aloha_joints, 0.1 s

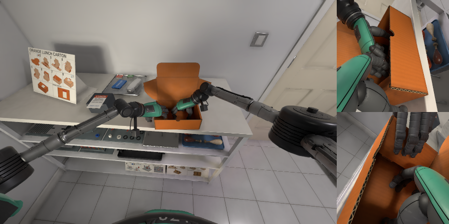R joints 72 20 -86 51 112 -56 -67, 569 -44 917, 2 0 -100, 10 99 0, 55, tips 10 13 124, 23 84 125, 6 83 125, -10 41 64, -21 39 58. L joints 41 45 -56 101 59 -40 -34, 523 91 951, 42 -1 -91, -32 93 -16, 65, tips 15 -11 125, 21 -88 126, 4 -93 125, -12 -101 122, -27 -89 109. Torso joints 366. Base. Head 3 43. Camera 92 5 1427, 71 4 -70, 6 -100 0
[0.715, 0.787, -0.971, 1.764, 1.030, -0.695, -0.585, 0.67, 0.015, -0.011, 0.125, 0.021, -0.088, 0.126, 0.004, -0.093, 0.125, -0.012, -0.101, 0.122, -0.027, -0.089, 0.109, 1.255, 0.345, -1.504, 0.885, 1.953, -0.977, -1.172, 0.57, 0.010, 0.013, 0.124, 0.023, 0.084, 0.125, 0.006, 0.083, 0.125, -0.010, 0.041, 0.064, -0.021, 0.039, 0.058, 0.366, 0.000, 0.000, 0.000, 0.058, 0.752]

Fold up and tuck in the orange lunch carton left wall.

[0.749, 0.783, -1.003, 1.716, 1.118, -0.655, -0.791, 0.61, 0.015, -0.013, 0.125, 0.021, -0.083, 0.126, 0.004, -0.091, 0.125, -0.012, -0.101, 0.122, -0.027, -0.087, 0.109, 1.237, 0.341, -1.501, 0.867, 1.961, -0.977, -1.191, 0.60, 0.015, 0.010, 0.125, 0.024, 0.083, 0.125, 0.006, 0.083, 0.125, -0.010, 0.041, 0.065, -0.021, 0.039, 0.058, 0.365, 0.000, 0.000, 0.000, 0.057, 0.752]
